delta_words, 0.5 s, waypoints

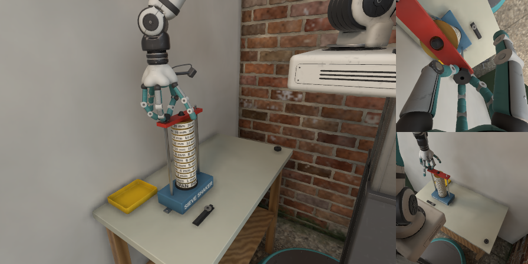R -114 196 649, 0 100 0, -60 0 -80, 30, tips 0 -24 146, 91 -30 145, 14 18 146, -14 18 145, -90 -30 144. Base. Camera 543, -2 37 93, 100 4 0

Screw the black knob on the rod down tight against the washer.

R right 1 up 1 near 2 cw 61 close 14t500519490i498501500m490487492r509489493l501500500 B500500500
